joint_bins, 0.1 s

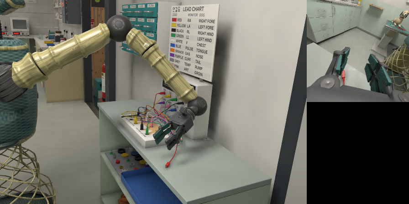R joints 122 10 -30 81 -22 -90 -39, 594 -630 864, -86 -24 -45, -28 96 1, 54. Torso joints 495. Base. Camera 56 -1498 1328, 47 84 -29, 88 -47 4

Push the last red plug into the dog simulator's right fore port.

123 130 129 121 128 127 128 123 128 128 128 128
